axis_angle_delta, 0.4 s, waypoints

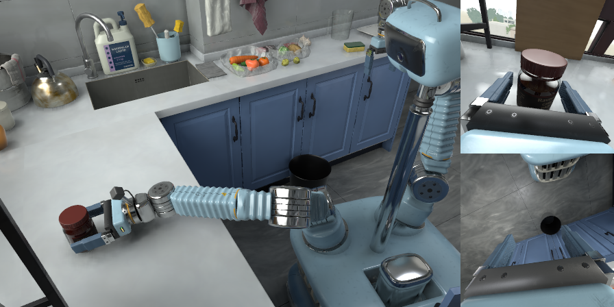R 424 -202 144, 0 0 -100, 0 100 0, 94. L 3 877 51, -8 99 -14, 100 8 0, 94. Camera -644 609 695, 79 -16 -60, -23 -97 -5

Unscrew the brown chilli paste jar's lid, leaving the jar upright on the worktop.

right position: 0.0 0.0 0.0
left position: -0.2 1.9 -0.2; rotation: 0.80 0.00 0.60 0.1
